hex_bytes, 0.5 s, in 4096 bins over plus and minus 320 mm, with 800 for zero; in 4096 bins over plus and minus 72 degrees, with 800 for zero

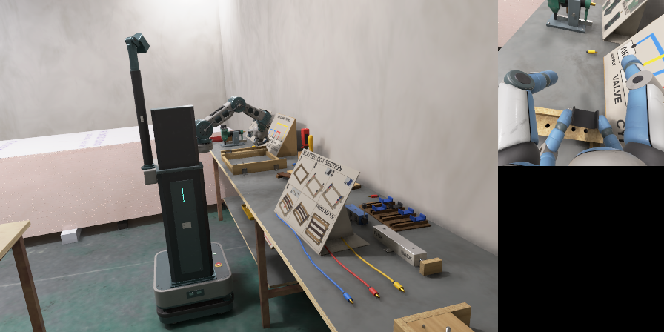R 31 479 2598, -19 60 78, 87 46 -14, 94, tips 0 -62 157, 93 0 158, 0 51 158, -32 0 158. Base. Camera 597, -2 25 97, 100 7 0

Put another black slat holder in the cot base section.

76E8527F780080E7AB81B800800800800800800800800800800800800800800800
